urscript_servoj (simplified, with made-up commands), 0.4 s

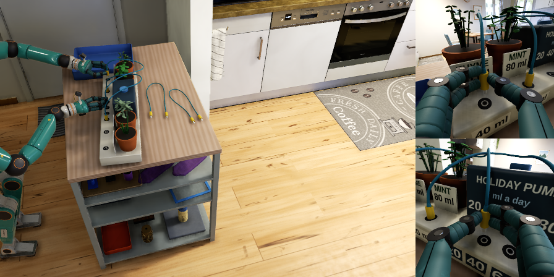R joints 62 17 -48 90 -29 -44 150, 648 100 104, 91 41 -7, 41 -90 14, 6, tips 0 -11 144, 12 12 146, -12 12 146. L joints 33 68 -21 95 -165 -4 -45, 648 338 107, 90 -42 -8, -43 -90 -10, 6, tips 0 11 144, 12 -12 146, -12 -12 146. Torso joints 430. Base. Camera 882 -1432 1293, 13 70 -70, 99 -16 2
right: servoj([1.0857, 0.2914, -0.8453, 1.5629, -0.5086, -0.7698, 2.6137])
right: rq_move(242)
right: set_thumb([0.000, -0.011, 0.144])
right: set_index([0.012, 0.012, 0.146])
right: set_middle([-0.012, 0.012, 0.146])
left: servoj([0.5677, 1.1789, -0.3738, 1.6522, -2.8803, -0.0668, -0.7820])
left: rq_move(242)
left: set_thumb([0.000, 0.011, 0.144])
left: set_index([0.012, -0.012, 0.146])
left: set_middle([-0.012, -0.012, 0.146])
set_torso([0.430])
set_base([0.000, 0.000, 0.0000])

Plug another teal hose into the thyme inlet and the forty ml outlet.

right: servoj([1.0863, 0.2917, -0.8454, 1.5633, -0.5082, -0.7706, 2.6138])
right: rq_move(255)
right: set_thumb([0.000, 0.009, 0.134])
right: set_index([0.012, -0.005, 0.139])
right: set_middle([-0.012, -0.006, 0.138])
left: servoj([0.5696, 1.1817, -0.3741, 1.6557, -2.8784, -0.0627, -0.7809])
left: rq_move(255)
left: set_thumb([0.000, -0.009, 0.133])
left: set_index([0.012, 0.004, 0.139])
left: set_middle([-0.012, 0.005, 0.138])
